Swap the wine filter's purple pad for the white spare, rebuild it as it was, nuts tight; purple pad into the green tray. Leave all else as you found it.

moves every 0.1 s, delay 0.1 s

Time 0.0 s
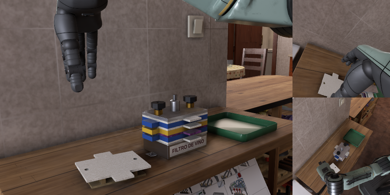C511 R466515383500600500474500597115t519487648i527625649m505626650r484626645e558487362

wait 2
Ri501500500m501500500r500488501
Ri502500500m502500500r500451492
Ri503500500m502500500r502430465
Rm502500500r503440438
Rr504472444
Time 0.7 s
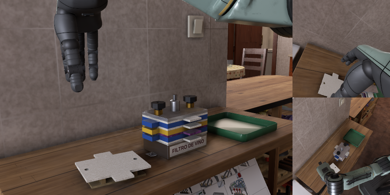C511 R466515383500600500474500597115t519487648i529625649m507626650r483577636e558487362

Rr501494469
hold
hold
hold
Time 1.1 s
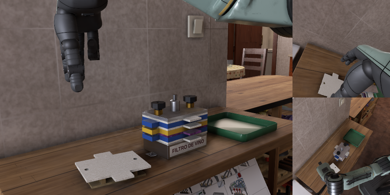C511 R466515383500600500474500597115t519487647i530625649m508626650r486548580e558487362

R500501500e502497500
Re503493500
Re504490501
Re504488501
